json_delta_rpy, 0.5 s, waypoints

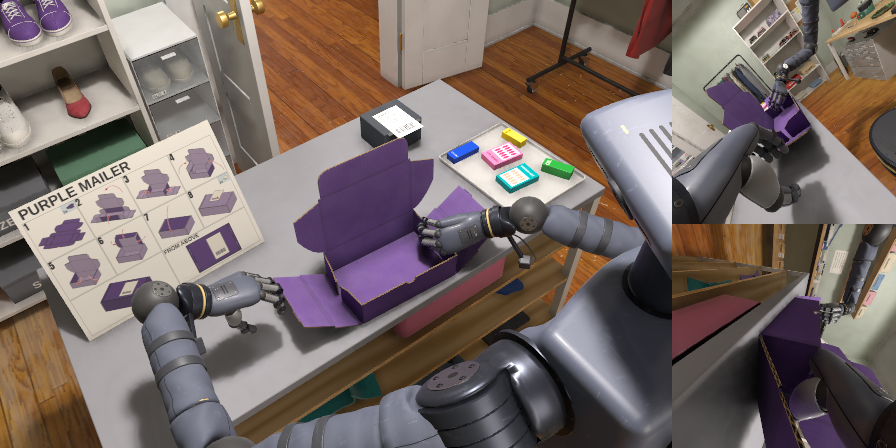R 549 -78 39, 85 14 -51, -15 99 3, 0, tips 15 39 123, 21 51 126, 4 51 124, -12 51 122, -27 49 109. L 515 321 92, 0 -31 -95, 1 95 -31, 47, tips 15 -16 124, 21 -78 125, 4 -78 125, -13 -78 122, -27 -80 109. Base. Camera -120 448 988, 62 -29 -73, -50 -86 -8

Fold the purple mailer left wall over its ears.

{"right": {"position": {"x": -0.4, "y": -0.5, "z": -7.3}, "rotation": {"roll": -0.2, "pitch": -1.3, "yaw": 0.5}, "thumb": {"thumb_x": 5.5, "thumb_y": 31.9, "thumb_z": -17.0}, "index": {"index_x": -1.9, "index_y": -20.9, "index_z": -10.5}, "middle": {"middle_x": 0.5, "middle_y": -8.8, "middle_z": -4.9}, "ring": {"ring_x": 0.7, "ring_y": -5.5, "ring_z": -3.0}, "little": {"little_x": 0.1, "little_y": 0.0, "little_z": 0.0}}, "left": {"position": {"x": 2.4, "y": -50.0, "z": -9.4}, "rotation": {"roll": 0.2, "pitch": 0.1, "yaw": 0.3}, "grip": 0.48, "thumb": {"thumb_x": 0.0, "thumb_y": -0.7, "thumb_z": -0.2}, "index": {"index_x": 0.0, "index_y": -0.2, "index_z": 0.0}, "middle": {"middle_x": 0.0, "middle_y": 0.6, "middle_z": -0.1}, "little": {"little_x": -0.3, "little_y": 0.3, "little_z": -0.3}}, "base": {"forward": 0.0, "left": 0.0, "turn_left": 0.1}}
